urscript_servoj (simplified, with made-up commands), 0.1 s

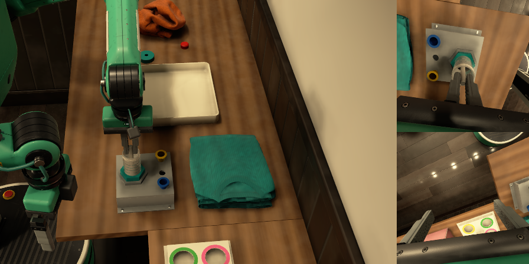R joints -6 122 17 107 123 -89 24, 464 -455 266, 0 0 -100, 0 100 0, 110. L joints 114 -5 -105 78 -62 79 -2, 534 -160 146, 0 0 -100, -98 -18 0, 10. Torso joints 597. Base. Camera 758 -985 1077, -5 69 -72, 99 11 3
right: servoj([-0.1128, 2.1337, 0.3048, 1.8649, 2.1516, -1.5544, 0.4102])
right: rq_move(0)
left: servoj([1.9968, -0.0868, -1.8369, 1.3693, -1.0875, 1.3793, -0.0374])
left: rq_move(232)
set_torso([0.597])
set_base([0.000, 0.000, 0.0000])

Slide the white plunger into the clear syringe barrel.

left: servoj([1.9971, -0.0874, -1.8367, 1.3698, -1.0869, 1.3794, -0.0366])
left: rq_move(203)
set_base([0.000, 0.000, 0.0003])
